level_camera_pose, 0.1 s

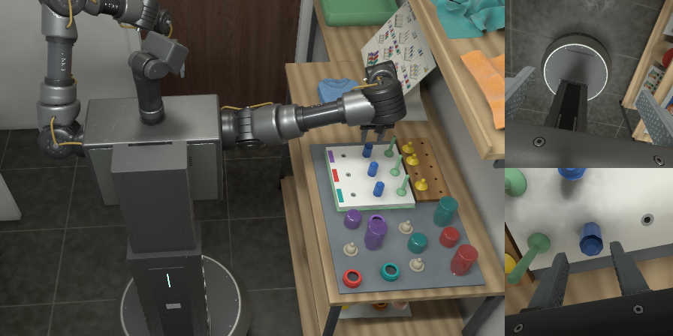R 431 1347 1270, 0 100 1, -100 1 -9, 46. L -261 1172 1384, 0 100 0, 100 0 9, 110. Base. Camera 1458, 2 76 64, 100 -2 0
R608837568500600501400501491046 L435793596500600500600500509110 B500500500

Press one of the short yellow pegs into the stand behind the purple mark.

R614828569500600500401500487046
